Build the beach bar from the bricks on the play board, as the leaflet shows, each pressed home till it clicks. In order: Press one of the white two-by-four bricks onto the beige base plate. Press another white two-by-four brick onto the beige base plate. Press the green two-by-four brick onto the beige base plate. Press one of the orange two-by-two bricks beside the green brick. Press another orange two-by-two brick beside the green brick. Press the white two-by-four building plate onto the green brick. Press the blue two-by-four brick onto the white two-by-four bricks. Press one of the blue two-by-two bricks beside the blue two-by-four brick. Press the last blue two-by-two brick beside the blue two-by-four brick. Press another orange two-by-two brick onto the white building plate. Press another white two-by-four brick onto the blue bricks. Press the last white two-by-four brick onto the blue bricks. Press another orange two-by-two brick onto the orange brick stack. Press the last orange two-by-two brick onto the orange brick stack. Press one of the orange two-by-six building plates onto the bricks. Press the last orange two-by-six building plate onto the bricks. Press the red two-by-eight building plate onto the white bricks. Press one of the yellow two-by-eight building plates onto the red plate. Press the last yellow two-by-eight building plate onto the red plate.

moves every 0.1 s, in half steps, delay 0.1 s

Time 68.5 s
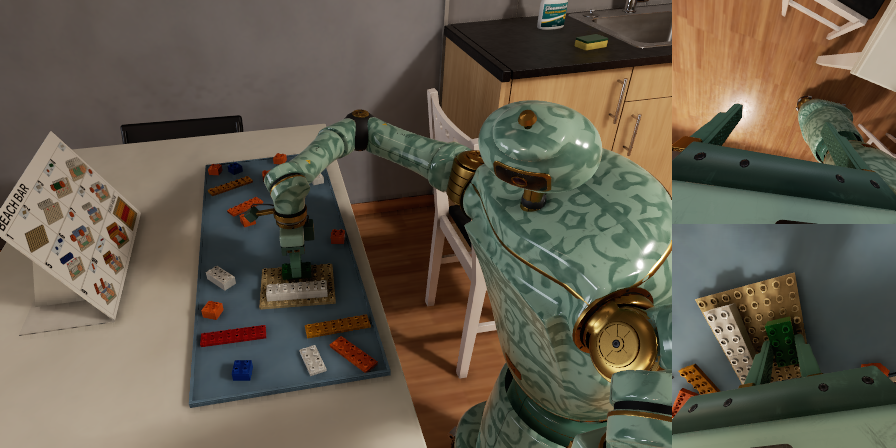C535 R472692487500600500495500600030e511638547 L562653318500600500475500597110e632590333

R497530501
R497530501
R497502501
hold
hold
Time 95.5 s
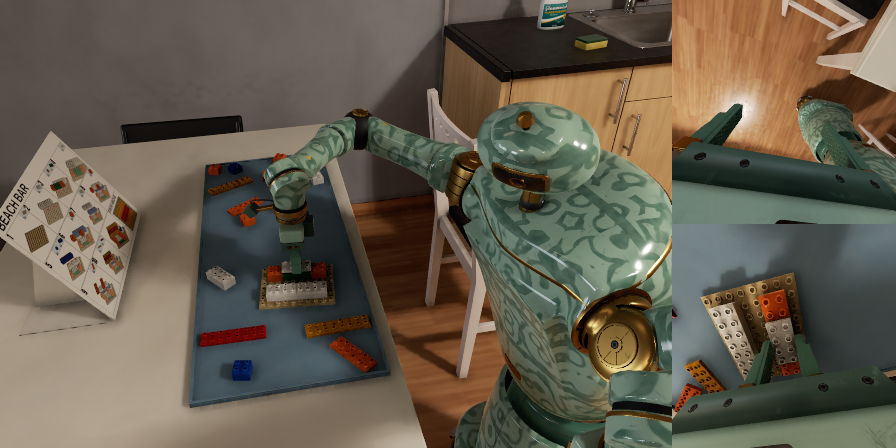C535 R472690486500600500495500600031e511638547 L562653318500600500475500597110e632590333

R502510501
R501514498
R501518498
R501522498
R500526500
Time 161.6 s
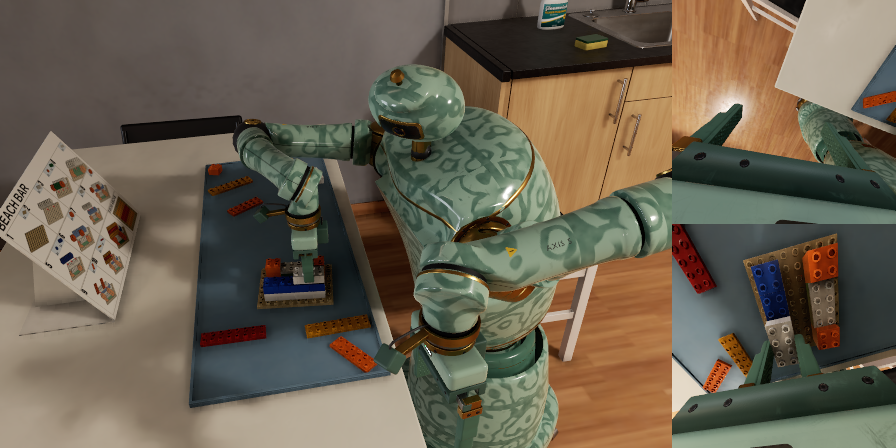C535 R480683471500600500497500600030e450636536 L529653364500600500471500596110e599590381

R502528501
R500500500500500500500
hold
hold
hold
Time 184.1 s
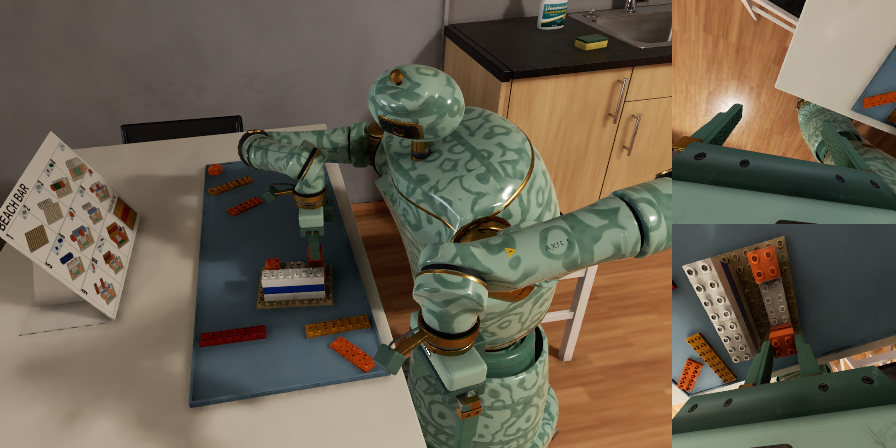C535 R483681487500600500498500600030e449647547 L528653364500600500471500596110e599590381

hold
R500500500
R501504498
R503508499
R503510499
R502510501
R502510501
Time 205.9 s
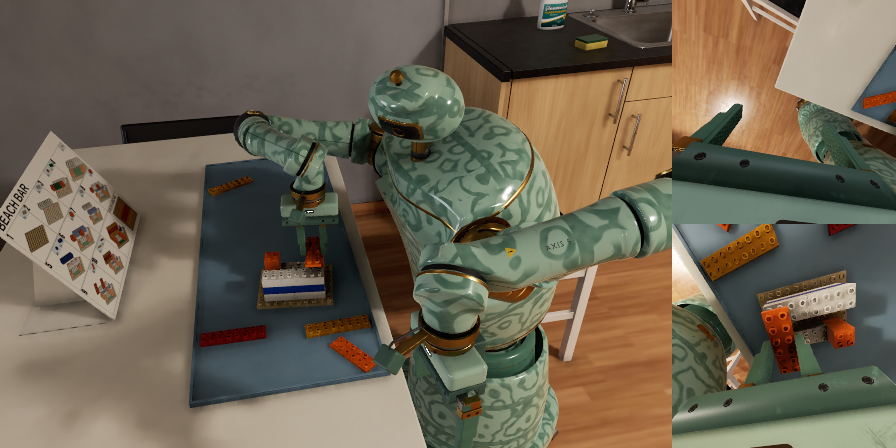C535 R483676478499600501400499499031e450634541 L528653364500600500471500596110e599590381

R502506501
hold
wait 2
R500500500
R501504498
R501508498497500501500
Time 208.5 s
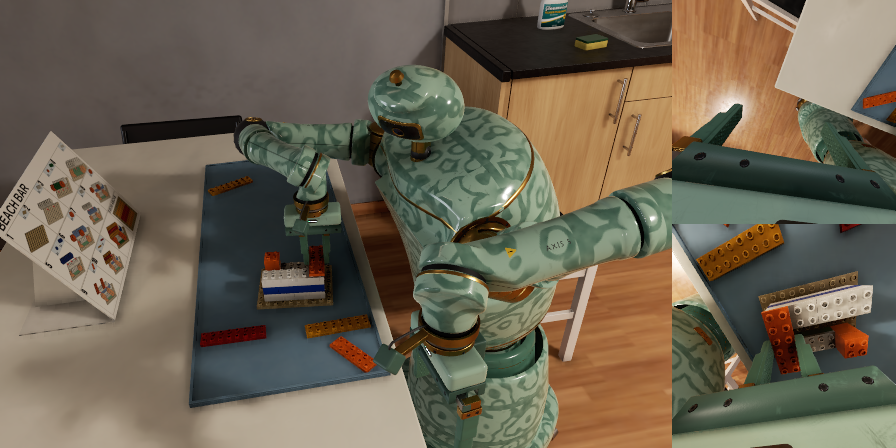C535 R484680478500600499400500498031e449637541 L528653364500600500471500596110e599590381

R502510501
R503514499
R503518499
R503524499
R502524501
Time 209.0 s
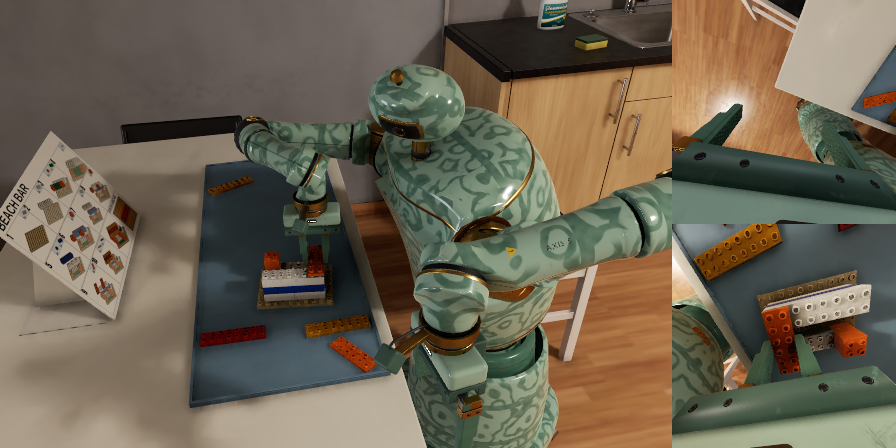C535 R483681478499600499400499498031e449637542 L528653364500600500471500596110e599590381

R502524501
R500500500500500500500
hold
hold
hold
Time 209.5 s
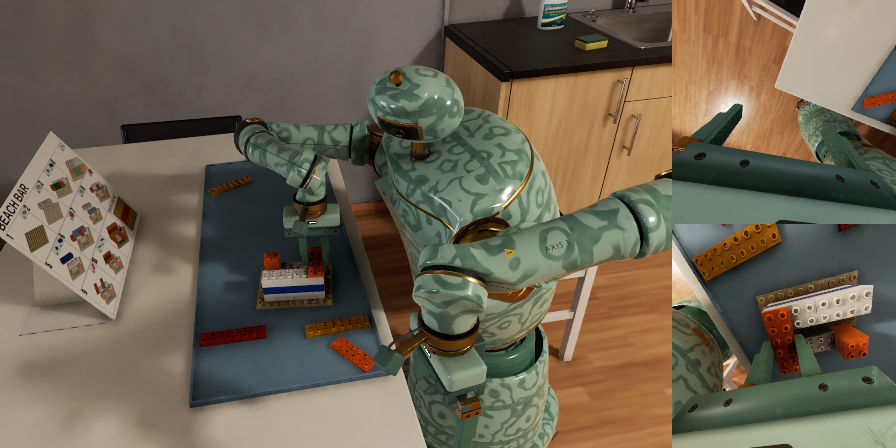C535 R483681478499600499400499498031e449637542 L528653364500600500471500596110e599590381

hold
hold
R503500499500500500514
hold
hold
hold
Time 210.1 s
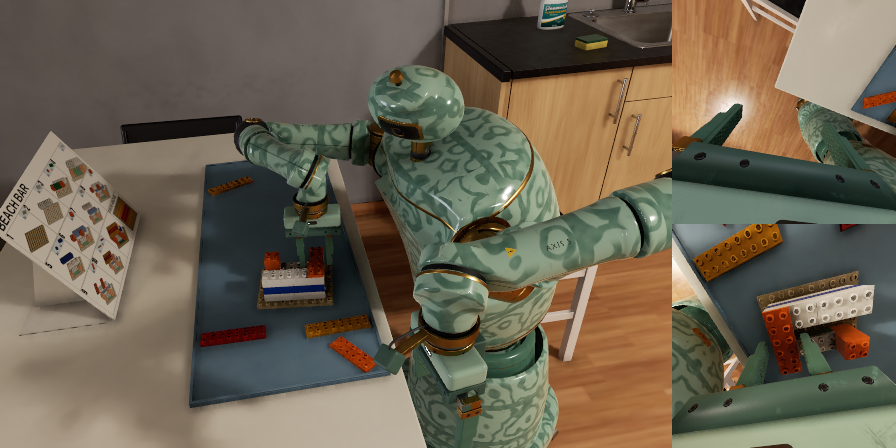C535 R483682478500600499400500498045e449638541 L528653364500600500471500596110e599590381

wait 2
R502488496500498500500
R506460487500490500503
R515446465500480500509
R529464425500468500500
R543494392500456500504
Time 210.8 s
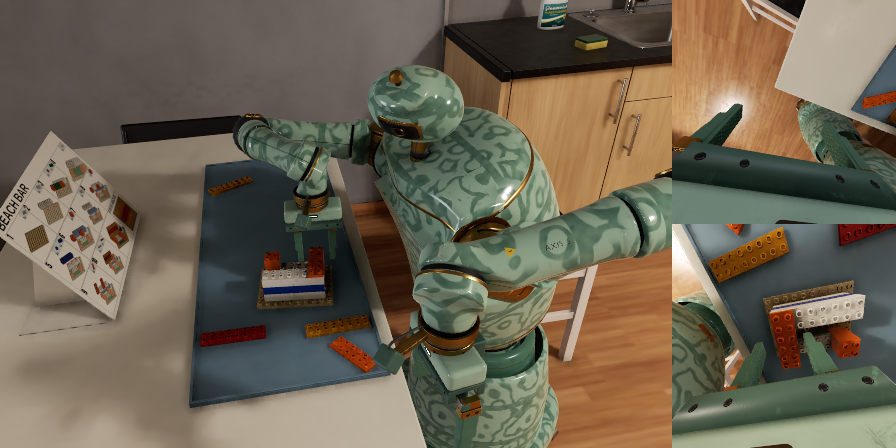C535 R485675475500600499400499491054e450633537 L528653364500600500471500596110e599590381

R548514377500452500500
R549522375500450500500
R550524377500450500500e549504379
R546526385498454499500
R538536401498458499500
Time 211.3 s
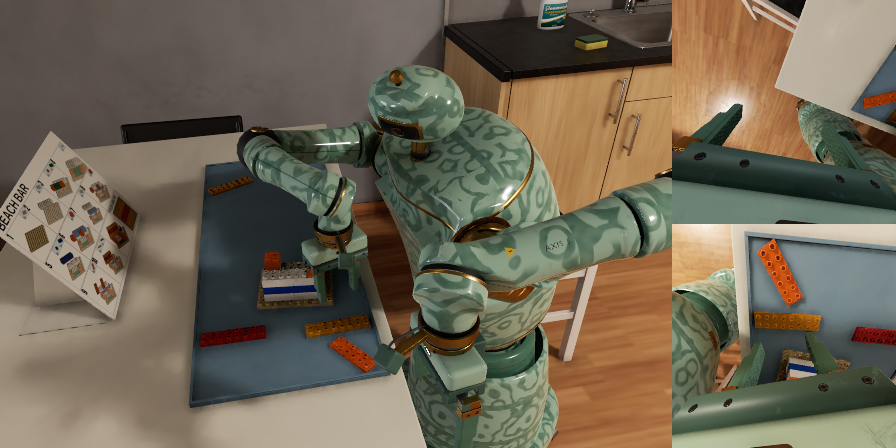C535 R496677445500600501413500451058e458629506 L528653364500600500471500596110e599590381

R528542427497466501500
R517544459497478501500
R508538484
R501522498498496499500
R500506500
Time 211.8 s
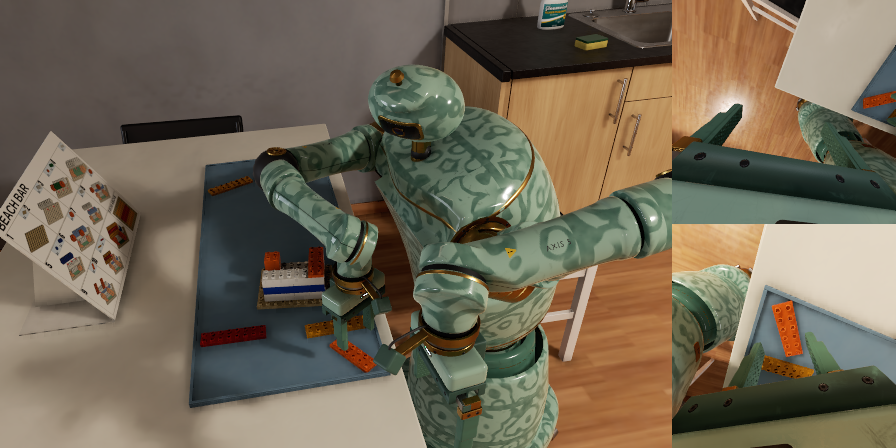C535 R502687428500600501428500431058e467633491 L528653364500600500471500596110e599590381

hold
hold
hold
R493520497500500500494
R487540494
R491546496
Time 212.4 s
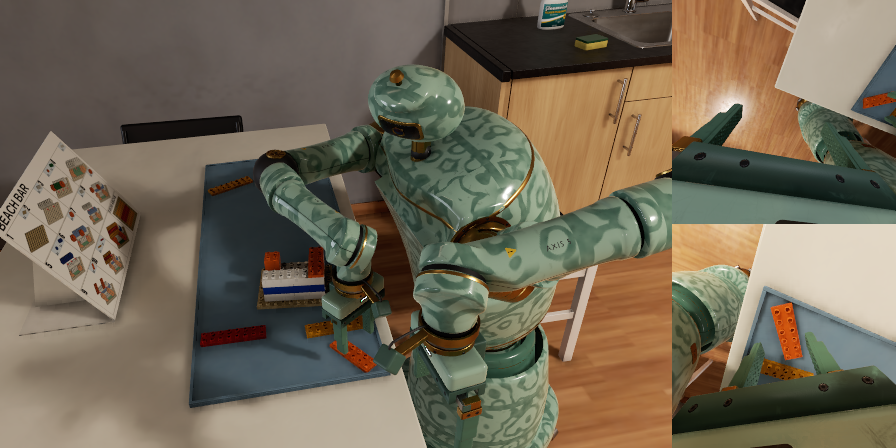C535 R502688428500600500428500430058e467634491 L528653364500600500471500596110e599590381

R496534498497502501500
R500518500
hold
R502500501
R502500501500500500460
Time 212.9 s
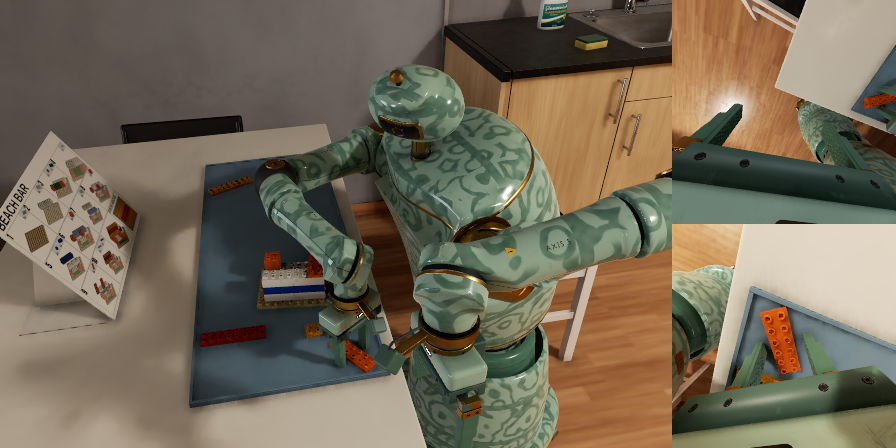C535 R500697427500600500428499431052e466639491 L528653364500600500471500596110e599590381

R502500501500500500460
R502500501500500500460
R500498500500500500490
R500498500500500500490
R500498500500500500490
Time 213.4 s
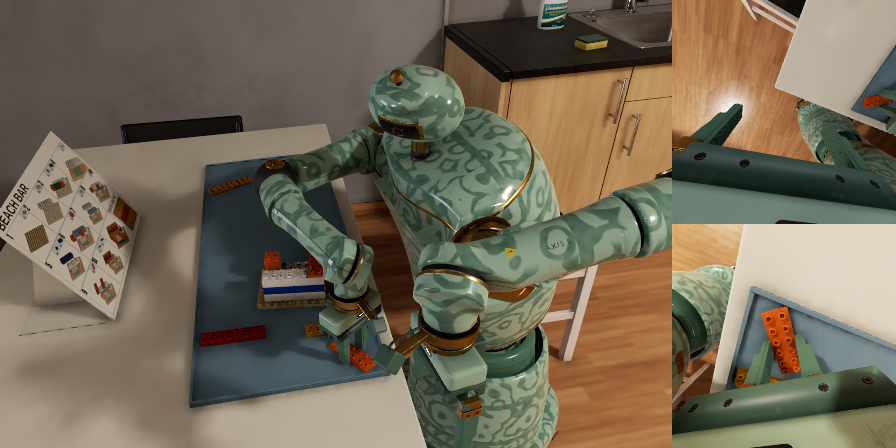C535 R500697427500600500428500431031e466639491 L528653364500600500471500596110e599590381

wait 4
R499466502500504500500
R497432507500510500500
R482410524500520500500e487454527
R465410545500530500500e475454548
R442432570502534501500e459470571
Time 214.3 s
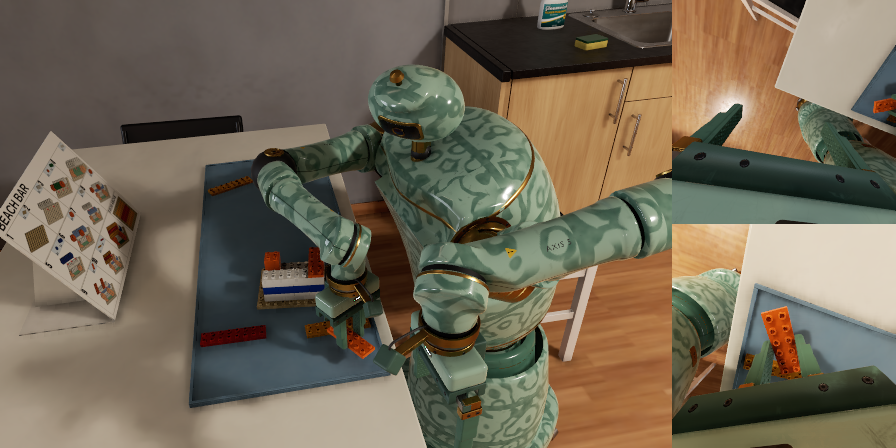C535 R499686429500600499423499436031e465632494 L528653364500600500471500596110e599590381

R430458586502534501500e452482590
R422476594503534499500
R420482597503536499500
R422486598502536501500
R422486598502536501500
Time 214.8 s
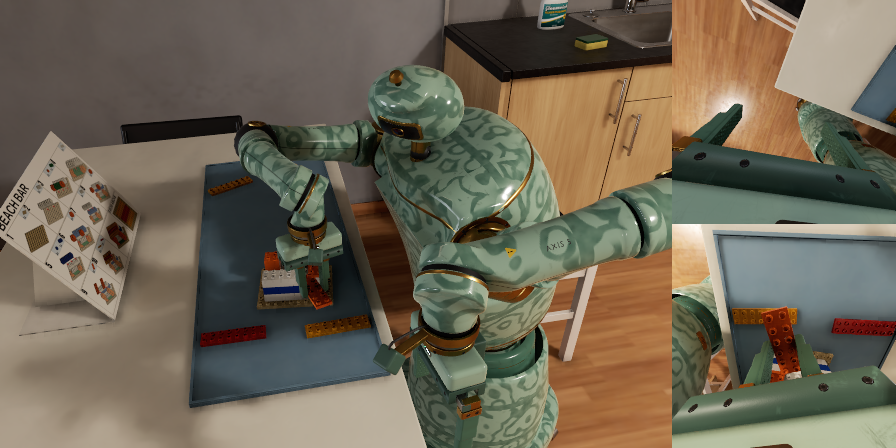C535 R483675448500600499408500460031e454628517 L528653364500600500471500596110e599590381

R423488596503534499500
R426492591503532499500
R440506575502528501500
R455522558502524501500
R473532534502514501500
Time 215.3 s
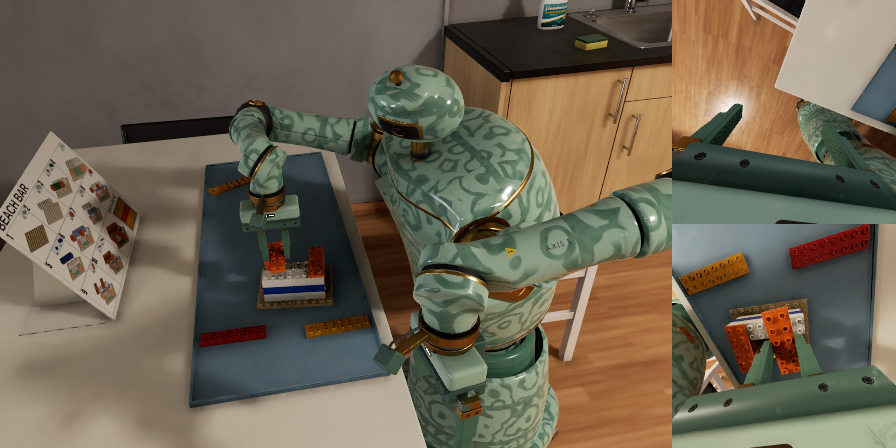C535 R463672474500600499400500491031e451628545 L528653364500600500471500596110e599590381

R489530513502506501500
R499520502
hold
hold
hold
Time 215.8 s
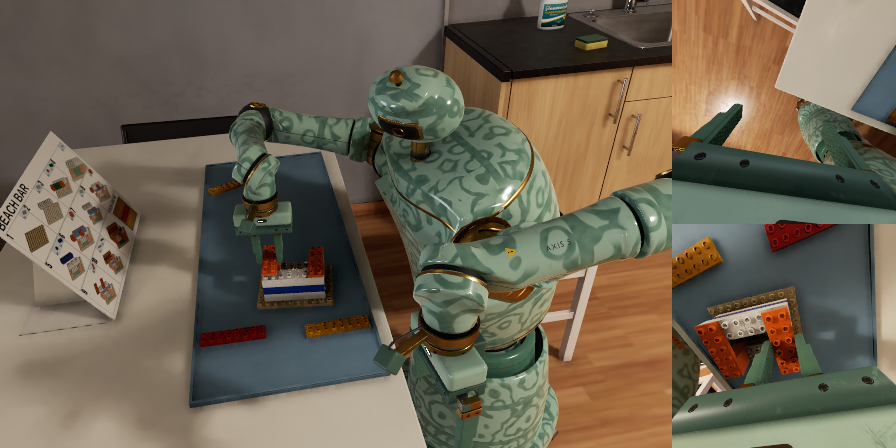C535 R459678478500600500400500498031e451631549 L528653364500600500471500596110e599590381

hold
R500500500500502500500
R500506500e498512499
R500510500500502500500
R502510501
R502510501
R502510501
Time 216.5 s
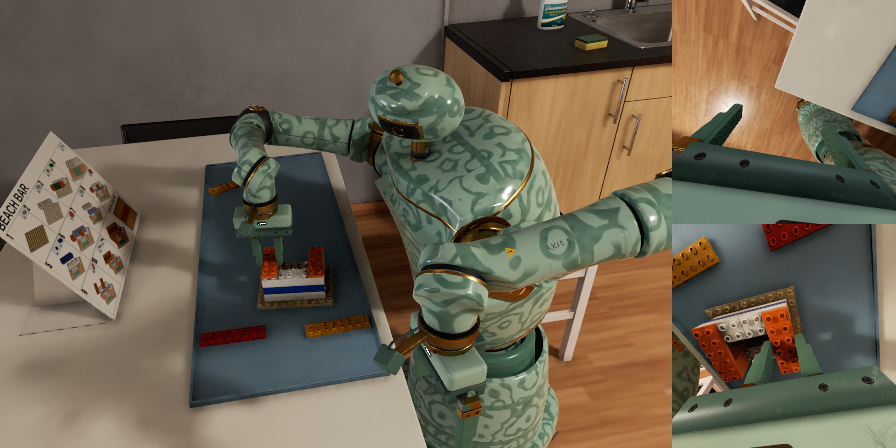C535 R459680478500600500400500499031e450633549 L528653364500600500471500596110e599590381

R502498501
hold
R500498500
hold
hold
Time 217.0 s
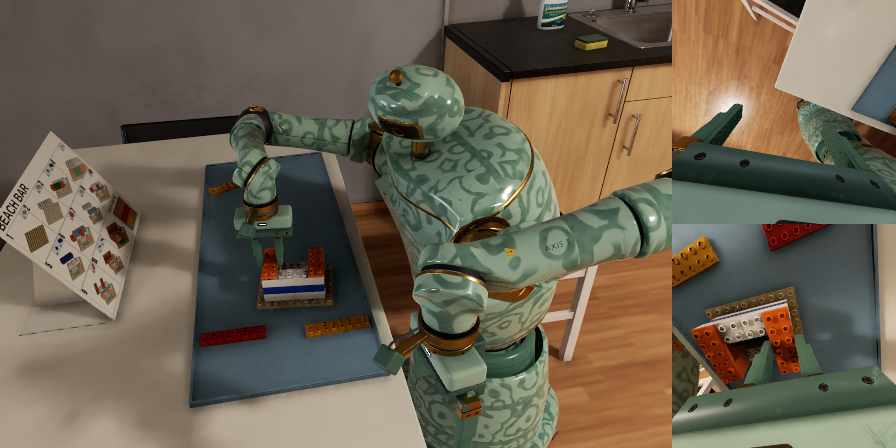C535 R459680478500600500400500499031e450633549 L528653364500600500471500596110e599590381

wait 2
R502500501
hold
R501502503
R500502504
R503502504
R504502500
R503502499
R496502498
R496504498
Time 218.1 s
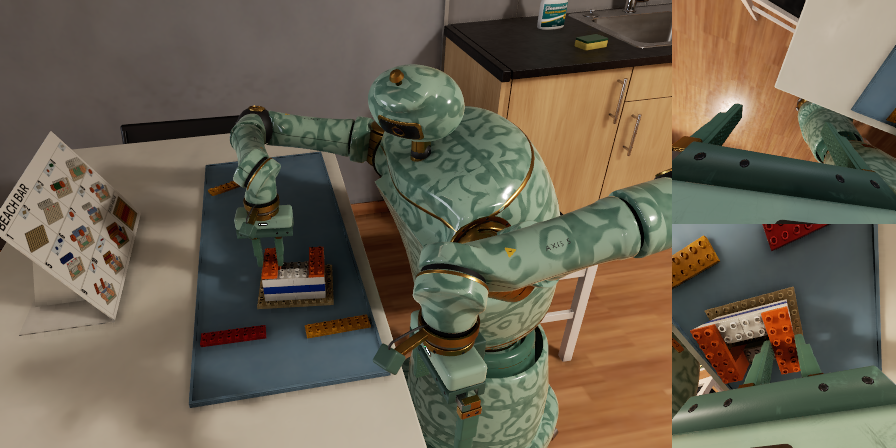C535 R459680478500600500400500499031e450633549 L528653364500600500471500596110e599590381

R500508500
R502514501
R502518501
R502522501
R502526501
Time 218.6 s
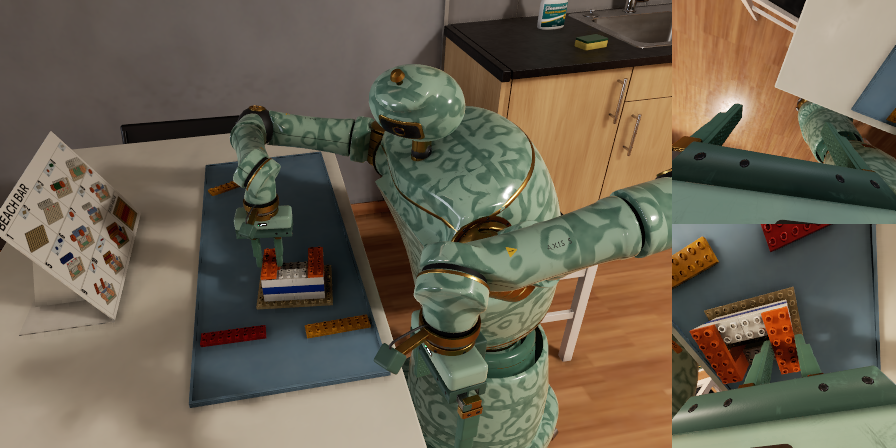C535 R459681478499600500400499499031e450633549 L529653364500600500471500596110e599590381

R502526501
R502530501
R500500500
hold
hold
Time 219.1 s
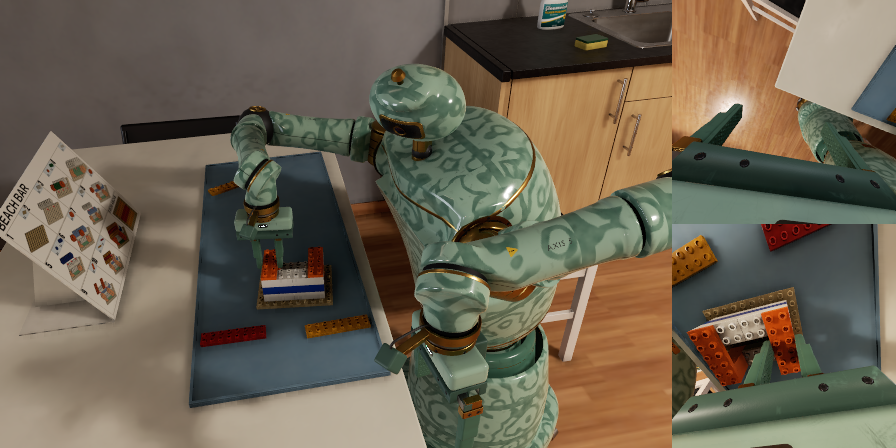C535 R459681478499600500400499499031e450634549 L529653364500600500471500596110e599590381

hold
hold
hold
R504500502500500500514
hold
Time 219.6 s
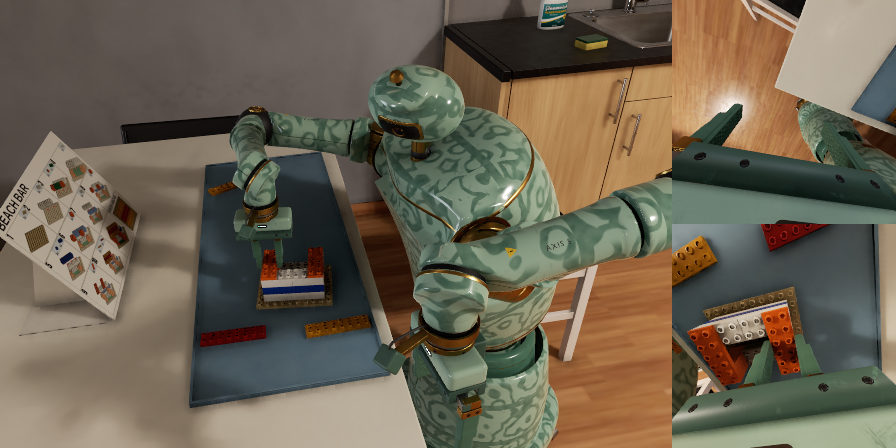C535 R459681478499600500400499499031e450634549 L528653364500600500471500596110e599590381

R502498501
hold
hold
hold
R500484500500504500500
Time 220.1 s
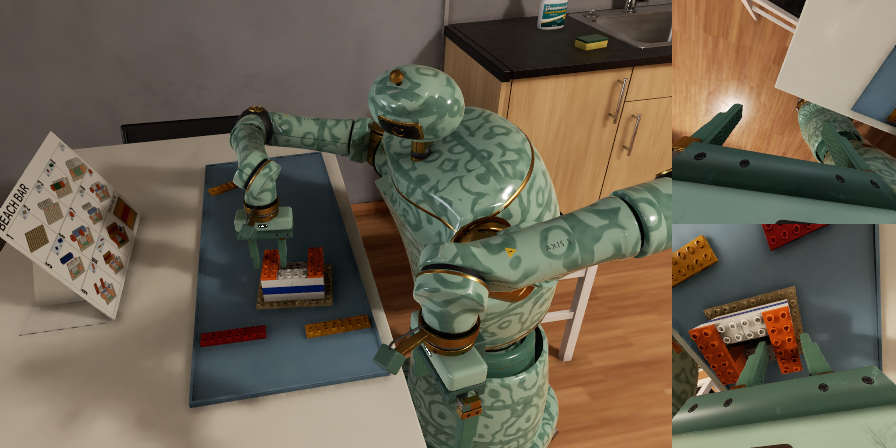C535 R459681478499600500400499499045e450634549 L528653364500600500471500596110e599590381

R497460496500512500500
R493452483500528500505
R483466461500546500500
R475488446500558500505
R473502441500562500500
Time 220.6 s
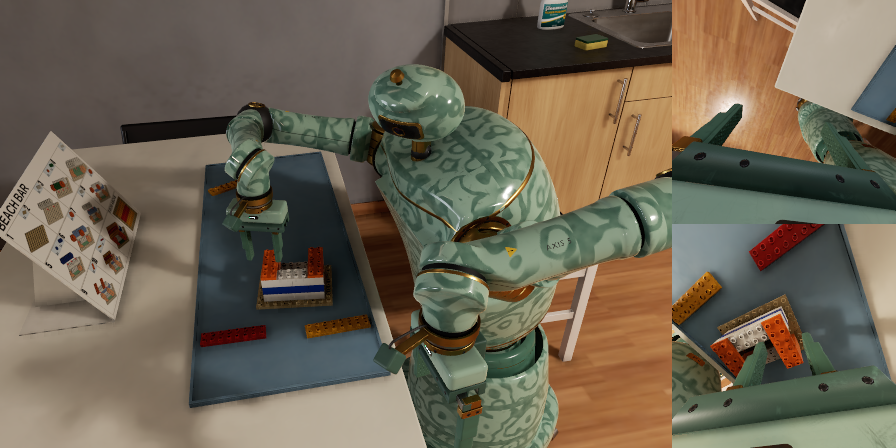C535 R456673472500600500403500524055e451630545 L528653364500600500471500596110e599590381

R472510442500560500503
R472514442499560502500
R473516441499562502500
R473516441499562502500
R472518442500562500500
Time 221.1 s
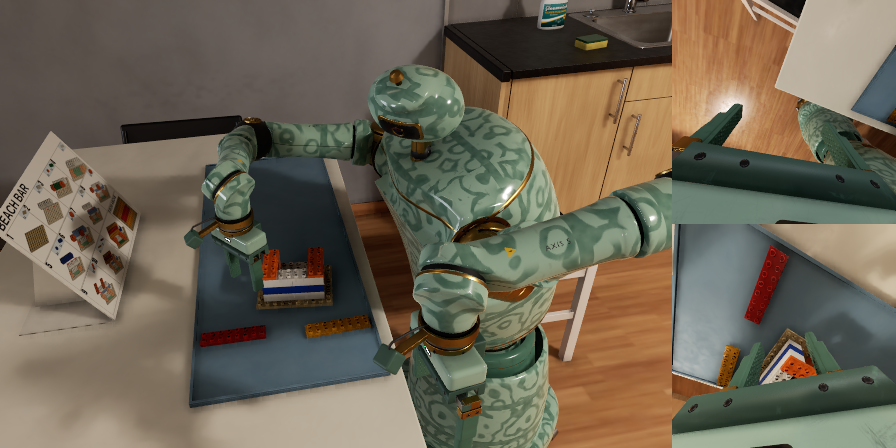C535 R449676457500600500430500571058e450632530 L528653364500600500471500596110e599590381

R472520442500562500500
R475526446499562502500
R479534452499562502500e512536452
R483540465499550502500e508540464
R493540483499530502500
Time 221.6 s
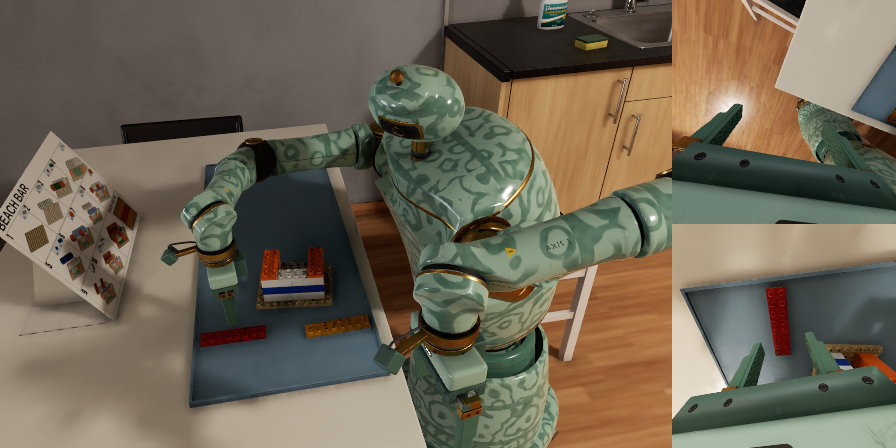C535 R442683444501600500478500598058e453638515 L528653364500600500471500596110e599590381

R498530495499514502500
hold
hold
hold
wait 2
R503522504500500500494
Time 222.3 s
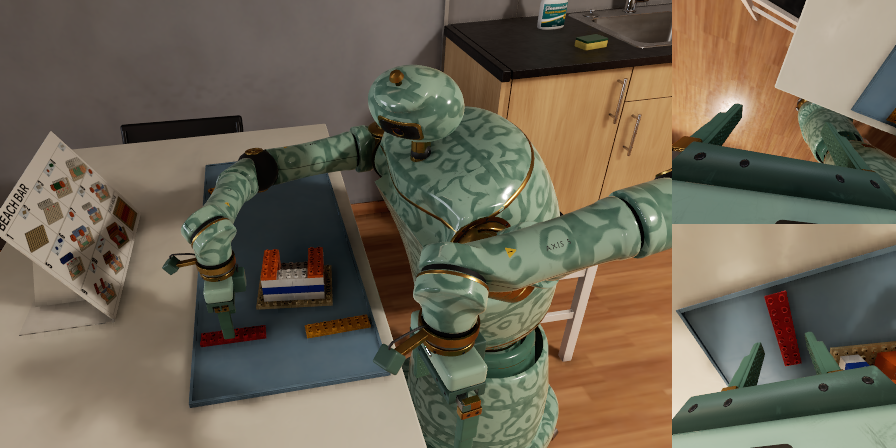C535 R442688442500600500487500599058e454643513 L528653364500600500471500596110e599590381

R505542504
R503546504
R501532503
R502518501
hold
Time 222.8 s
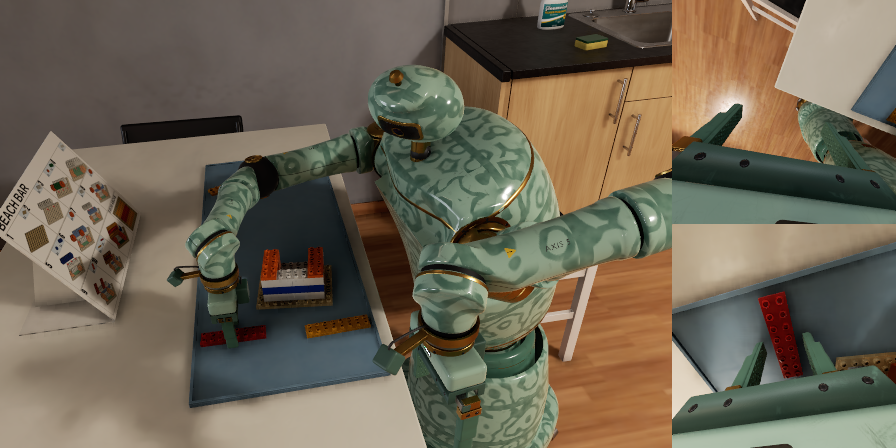C535 R442696443500600500487500599052e453648514 L528653364500600500471500596110e599590381

hold
R502498501500500500460
R502498501500500500460
R500498500500500500460
R500498500500500500490
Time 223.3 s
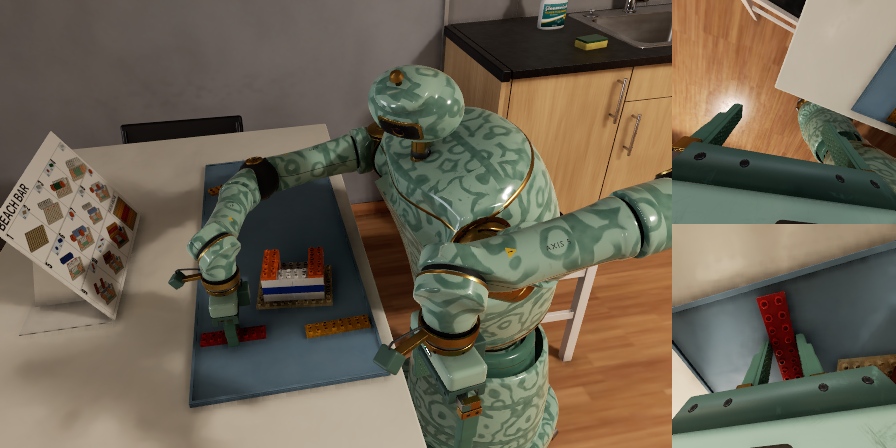C535 R442697443500600500487500599031e453649514 L528653364500600500471500596110e599590381

R502498501500500500490
R502498501500500500490
hold
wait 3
R503462504
R507426512500502500500
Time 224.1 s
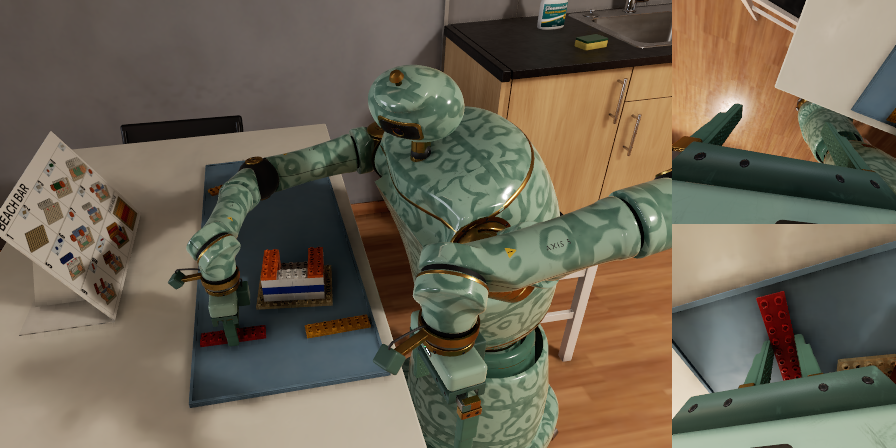C535 R442697443500600500487500599031e453649514 L528653364500600500471500596110e599590381

R527406535500506500500
R549410559500508500500
R565430582502508501500
R574450595503508499500e487490578
R580464602502508496500
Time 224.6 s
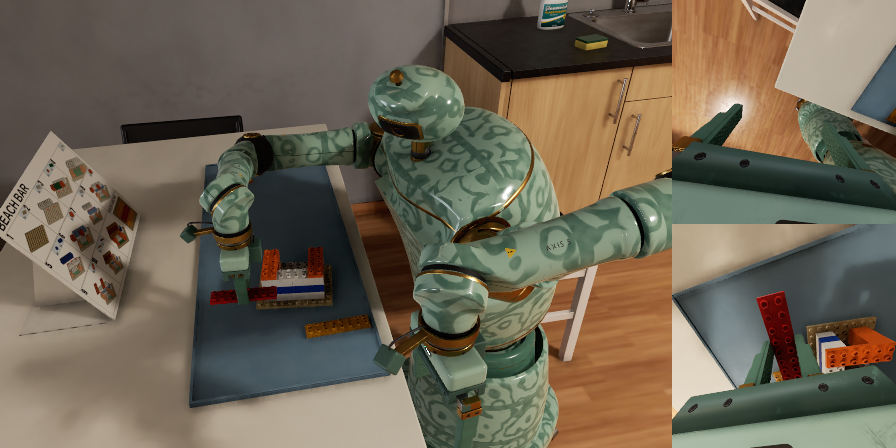C535 R451677453499600499492501600031e451638525 L528653364500600500471500596110e599590381

R579472600502508496500
R570490586504506497500
R556508569503506499500
R534524541
R515530516
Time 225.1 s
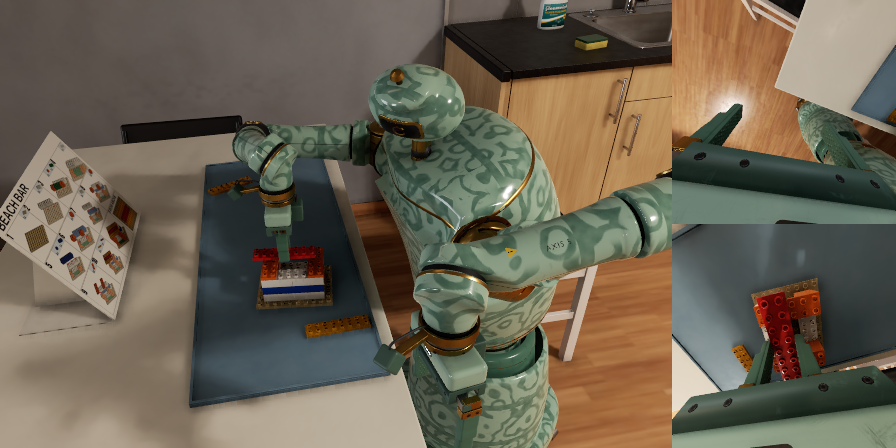C535 R468672475499600499498501600031e449640542 L528653364500600500471500596110e599590381

R505522504
hold
R502500501
hold
hold
R502502501
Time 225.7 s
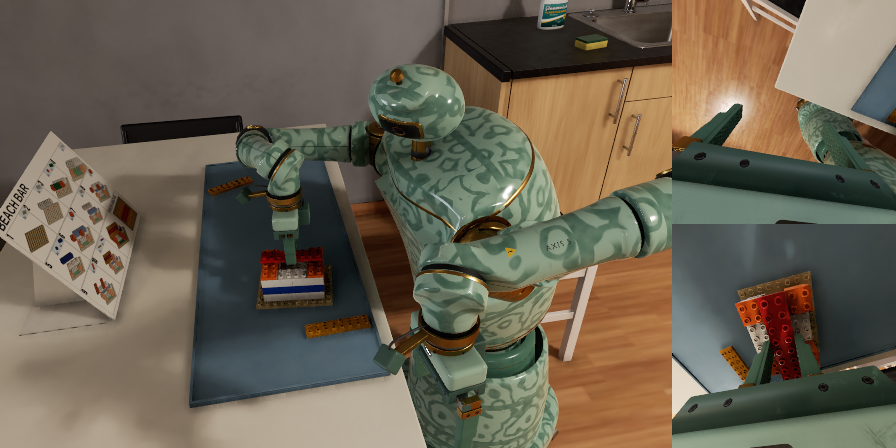C535 R471677478500600500499500600031e449643544 L528653364500600500471500596110e599590381

R504506502
R504508500
R503510499
R500510500
R500510500
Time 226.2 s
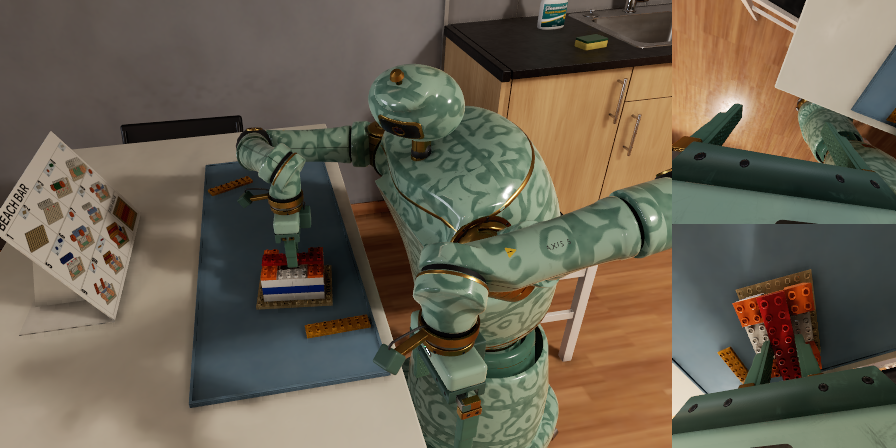C535 R471679478500600500499500600031e449644544 L528653364500600500471500596110e599590381

R502498501
hold
R500498500
hold
hold
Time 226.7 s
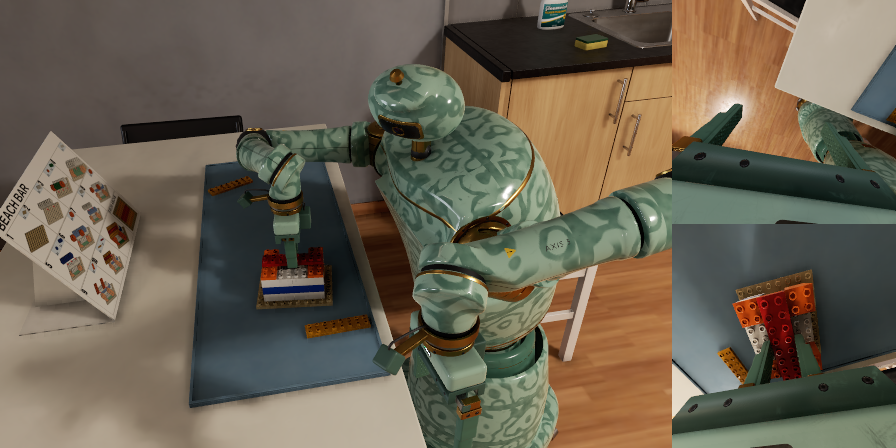C535 R471679478500600500499500600031e449644544 L528653364500600500471500596110e599590381

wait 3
R502500501
hold
R504502500
R503502499
R499502497
R499502502
R499502506
R500506504
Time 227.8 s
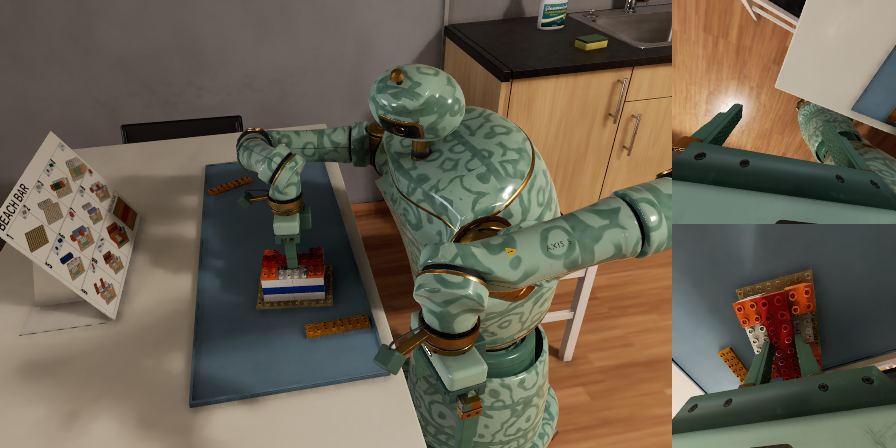C535 R471679478500600500499500600031e449644544 L528653364500600500471500596110e599590381

R502510501
R501514498
R501518498
R501522498
R501524498
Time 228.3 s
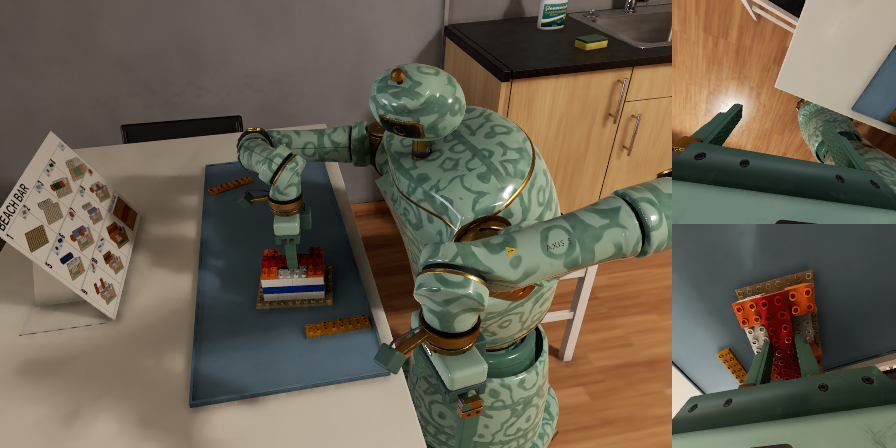C535 R471680478499600500499500600031e449645544 L528653364500600500471500596110e599589381

R501528498
R500500500
hold
hold
hold
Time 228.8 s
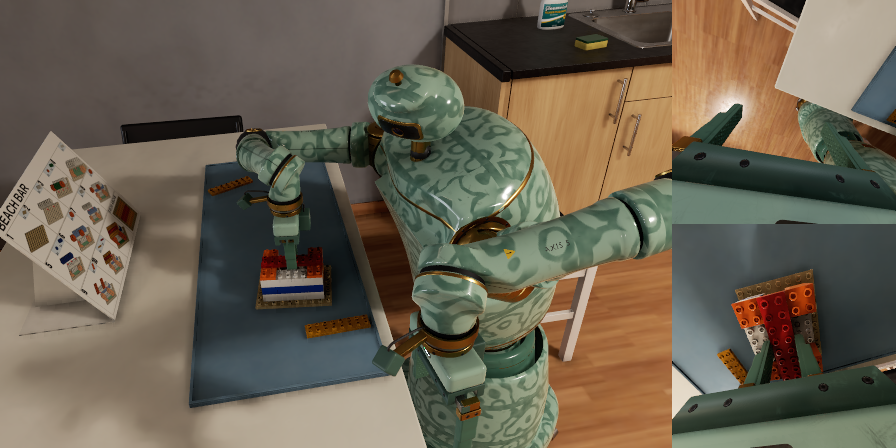C535 R471680478500600500499500600031e449645544 L528653364500600500471500596110e599590381

hold
hold
R503500499500500500514
hold
hold
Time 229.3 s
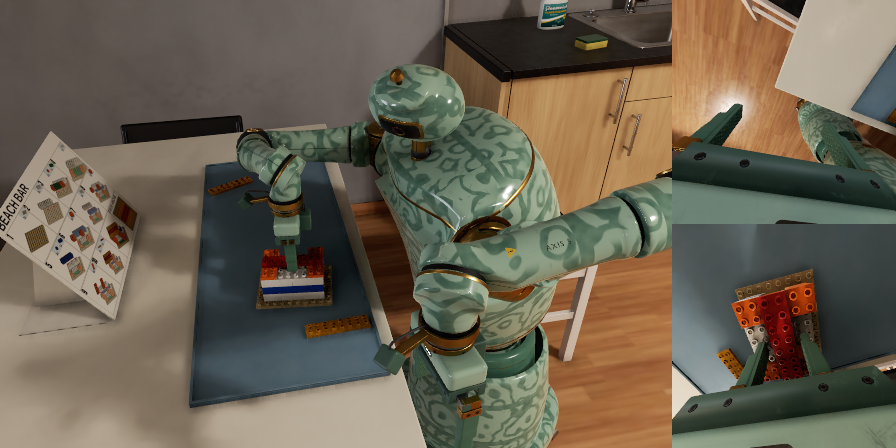C535 R471680478500600500499500600045e449645544 L528653364500600500471500596110e599590381

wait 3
R500494500500500500503
R504472497500498500500
R510450489500496500506
R531454459500494500500
R552478427500490500505
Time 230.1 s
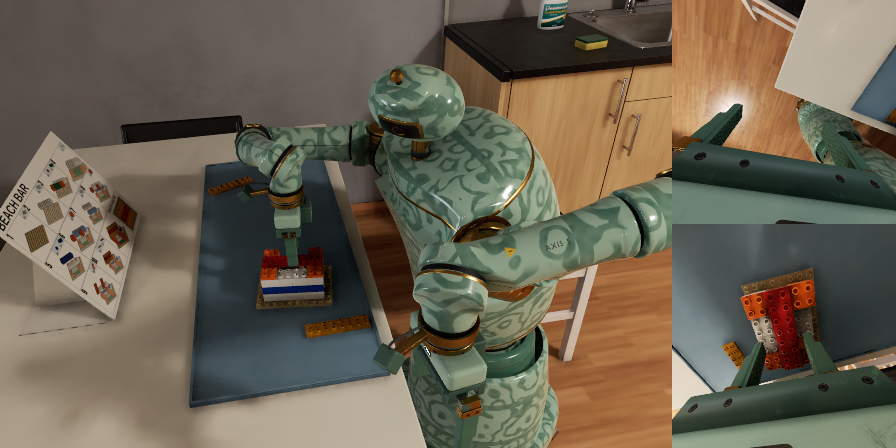C535 R473673476500600499497501600053e449641542 L528653364500600500471500596110e599590381

R565500409500488500500
R569512407500488500500
R566526414500488500500
R559538422498490499500
R544550441498490499500e524540436
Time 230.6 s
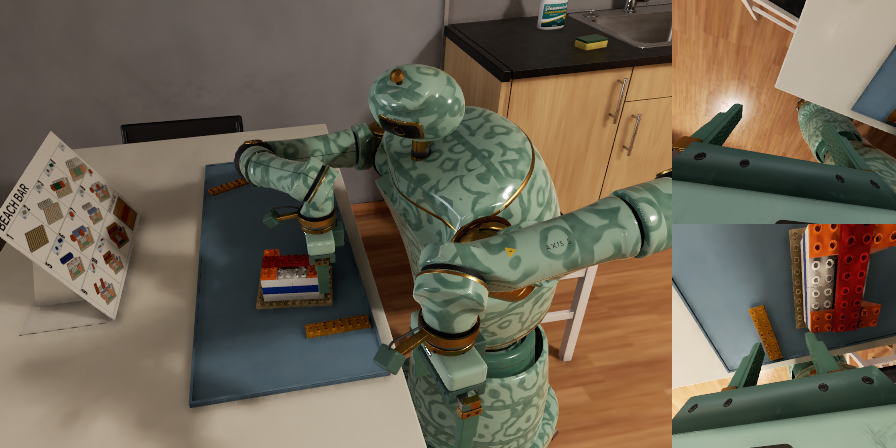C535 R489676454500600501487499599058e453639516 L528653364500600500471500596110e599589381

R527556462498492499500
R513552482
R505540494498498499500
R502522501
hold
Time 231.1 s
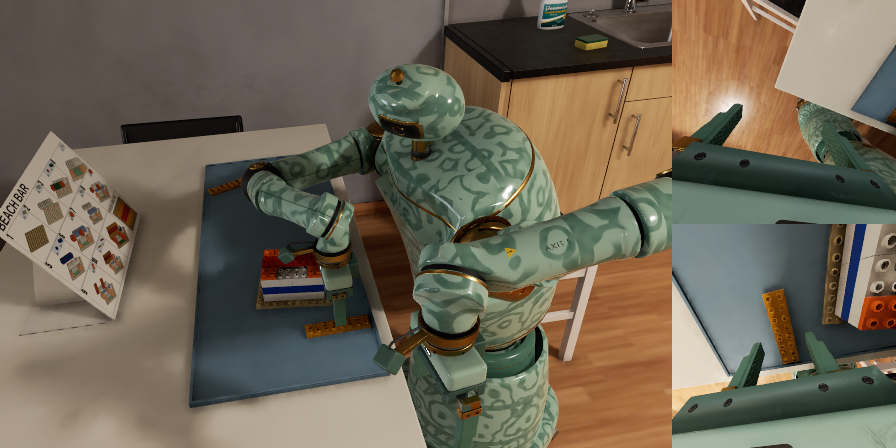C535 R494687446500600501482500598058e457648506 L528653364500600500471500596110e599589381

hold
hold
hold
R501524498499500502494
R501546498
R500550500
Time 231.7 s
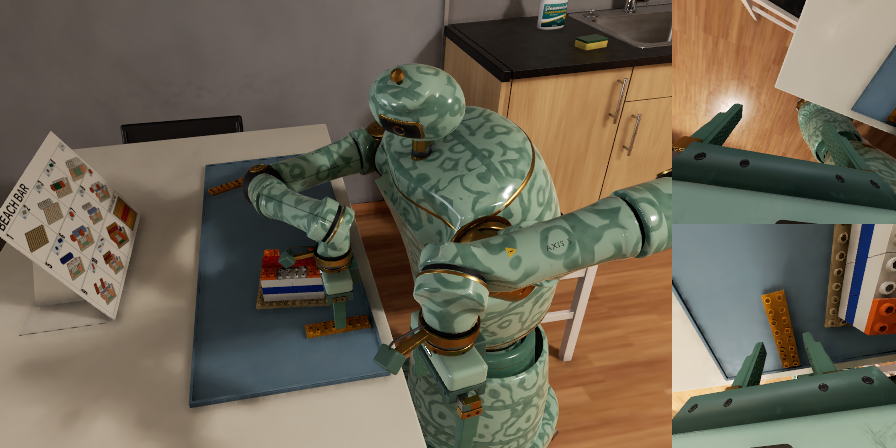C535 R494690446500600500482500598052e457650507 L528653364500600500471500596110e599589381

R500536500
R502520501
hold
hold
hold
hold
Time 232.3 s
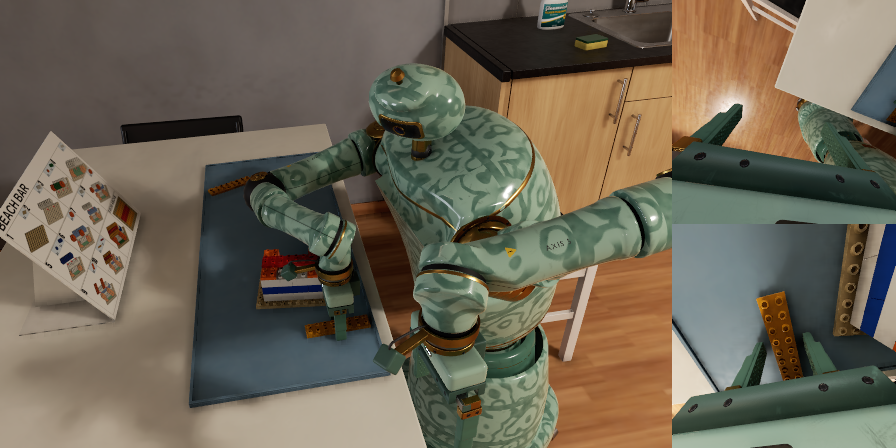C535 R494698446499600500482500598052e457655507 L528653364500600500471500596110e599589381

R500494500
R500486500
R502484501
hold
hold
R500500500500500500460
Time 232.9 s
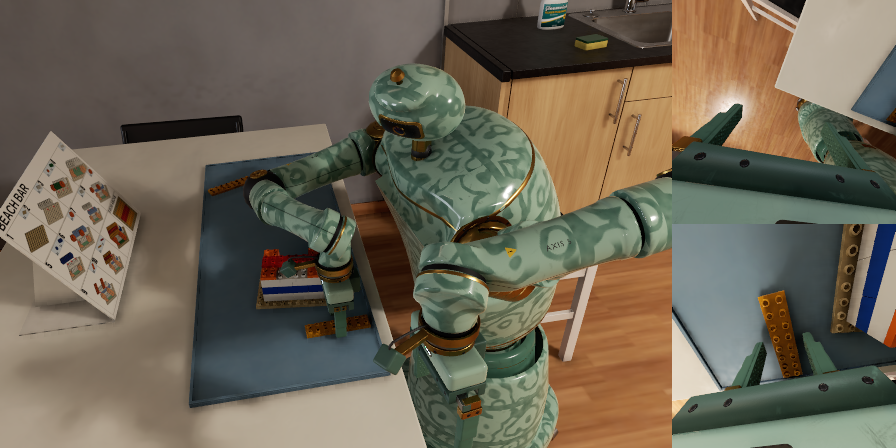C535 R494695446500600500482500598052e457653507 L528653364500600500471500596110e599589381

R500500500500500500460
R500498500500500500469
hold
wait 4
R497464505500504500500
R489428513500506500500
